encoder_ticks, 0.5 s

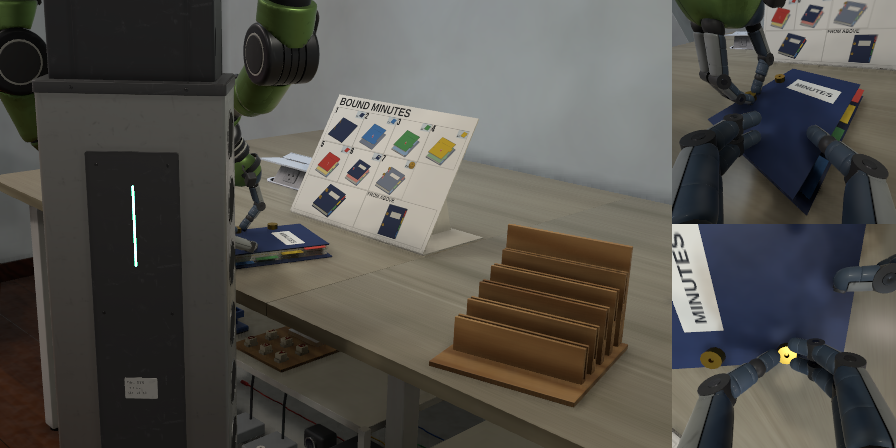R joints -30 7 63 -38 -75 -75, 448 -75 40, -2 5 -100, -46 89 5, 9, tips 0 -13 142, 12 13 145, -12 13 145. L joints -55 -8 51 152 -27 -63, 340 -85 42, 84 -40 -37, -48 -86 -15, 50, tips 0 34 146, 12 -33 147, -12 -33 147. Torso joints 795. Base. Camera -1341 -255 565, 96 -1 -28, -1 -100 2
1705,2130,2760,1610,1190,1191,9,0,-13,142,12,13,145,-12,13,145,1417,1953,2629,3779,1737,1337,50,0,34,146,12,-33,147,-12,-33,147,795,0,0,2048

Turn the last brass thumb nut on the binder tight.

1738,2230,2623,1785,954,1628,0,0,12,128,12,-6,136,-12,-7,136,1417,1955,2625,3776,1749,1336,53,0,38,146,12,-33,147,-12,-33,147,795,0,0,2048
